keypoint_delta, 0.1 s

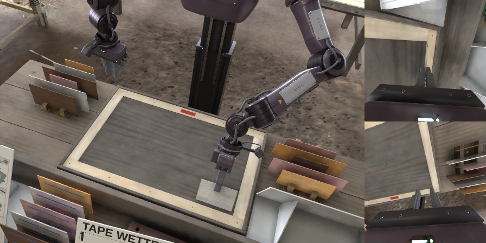R -169 774 937, 7 100 4, -88 4 47, 24. L 194 914 589, -18 83 -52, -28 -55 -78, 2. Base. Camera 979, 7 73 68, 100 -9 0

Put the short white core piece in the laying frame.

R492504505499500496503500502 L500509499502502503499497496 B500500500
